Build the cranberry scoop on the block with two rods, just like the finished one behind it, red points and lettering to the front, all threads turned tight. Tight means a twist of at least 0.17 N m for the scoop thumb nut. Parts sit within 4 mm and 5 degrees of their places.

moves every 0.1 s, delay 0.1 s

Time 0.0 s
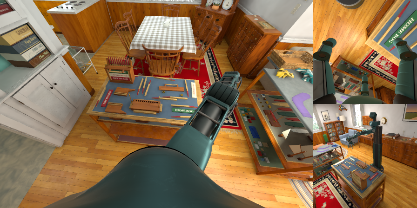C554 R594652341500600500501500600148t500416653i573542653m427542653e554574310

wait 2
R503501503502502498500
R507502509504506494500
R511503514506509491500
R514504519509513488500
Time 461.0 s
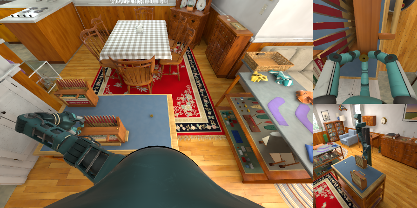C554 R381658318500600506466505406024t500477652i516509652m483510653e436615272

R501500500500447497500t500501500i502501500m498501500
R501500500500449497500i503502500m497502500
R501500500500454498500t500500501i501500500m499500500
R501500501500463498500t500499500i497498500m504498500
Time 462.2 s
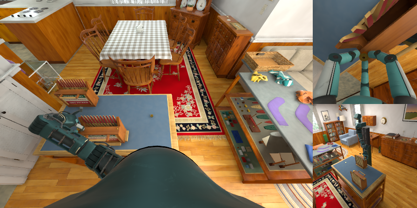C554 R382658318499600506517506402021t500477652i514508652m486508652e441621271

R500500501500554503500t500508497i490494495
R501499501500550503500
R501499501500545502500t500507497i491495495
R502499501500537502500t500503499i496498498m505497498
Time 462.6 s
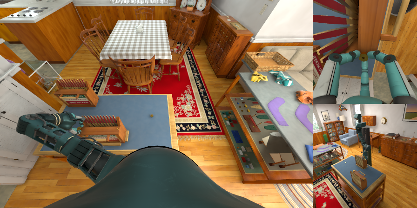C554 R382658318499600506444504417019t500478652i514508652m486508652e432606274

R502499500500529502500t500499500i501500500m501500500
R503499500499512501500m499500500
R503500500499493499500t500498500i501501500m499500499
R501501500500477499500t500498500i502501500m500500499
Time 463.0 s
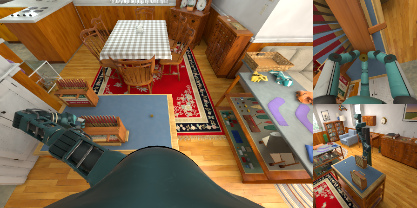C554 R382658318500600506422504438023t500477652i515509652m483510654e429599276

R500501499500465498500t500499500
R500500499500456497500t500502500m501499499
R500500499500450497500t500503500
R500500500500447497500t500502500i503501500m498501499
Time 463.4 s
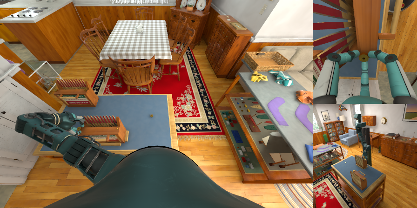C554 R382658318500600506466505406025t500477652i517510652m484510653e437615272

R501500500500447497500m496502500
R501500500500450497500
R501500500500455498500i500500501m500500501
R500500501500463498500t500499500i496498500m504498500
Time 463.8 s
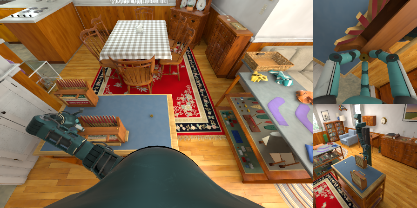C554 R381658318500600506540505409028t500477652i519511652m481511652e445625271

R500500500500472498500
R500500500500488499500i495497500m505497500
R500500500500507501500i500500499m504497500
R500500500500523502500m505497500
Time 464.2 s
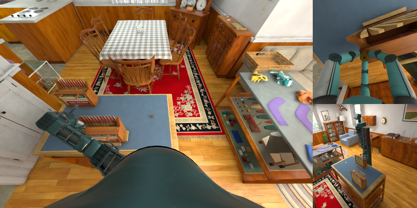C554 R382658318500600506566504425023t500477652i516509653m485509653e447626272

R500500500500535502500t500502500i495497498m503498498
R500500500500544502500t500505499i491495497m507496496
R500500500500549503500t500508497i487493495m510494494
R499500501500552503500t500508496m510494494
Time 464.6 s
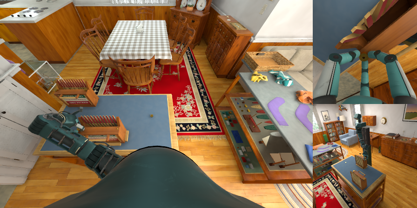C554 R382658318500600505516505402019t500478652i514508652m487508652e441620271

R500500501500553503500i491495495
R500499501500551503500
R501499501500546502500
R502499501500537502500t500506498i493496497m508495496
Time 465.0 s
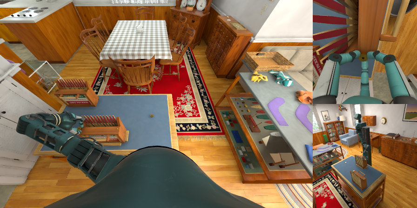C554 R382659318499600505444504418018t500478652i513507651m487508652e431605274

R502499501500528502500t500507498i492496496m509494495
R503499500500518501500t500507497i492495496m510493494
R503499500m510493494
Rm510493494
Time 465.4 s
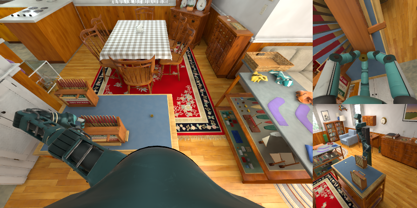C554 R382658318500600506418503443018t500479652i513507652m486508652e428595277

hold
Ri491495496m510493494
Ri491496496m510492494
Rm510492494
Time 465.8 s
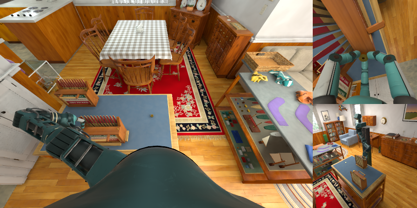C554 R382658318500600506418503443018t500479651i513507652m486508652e428595277

Rm510492494
Rm510492494
Rm510492494
Ri491496496m510492494
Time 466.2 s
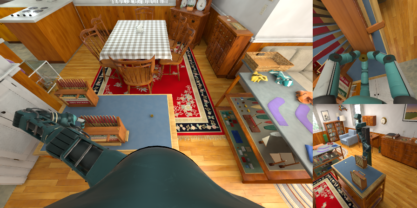C554 R382658318500600506418503443018t500479651i513507652m486508652e428595277

Ri491496496m510492494
Ri491496496m510492494
Rt500506498i492497496m509493495
R502500500500493500500t500503499i496498498m504497498
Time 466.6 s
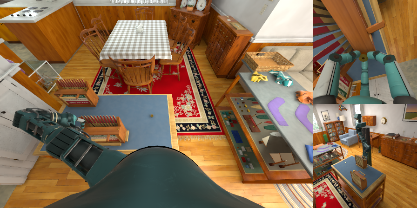C554 R382658318500600506418503443018t500479651i513507652m486508652e428595277

R503500500500484499500t500499500i501500500m499500500
R503499500500474499500
R502500500500464498500t500498500i501501500m499501500
R501501500500455498500t500498500i501501500
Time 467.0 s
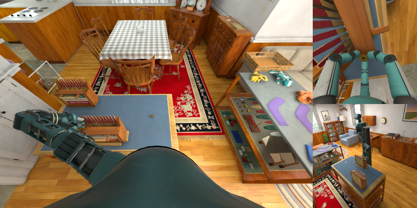C554 R382658318500600506437504423022t500478652i515509652m484509653e432607274

R500501500500449497500m500500499
R500501500500447497500
R501500500501447497500t500502500
R501500500501450497500t500503500
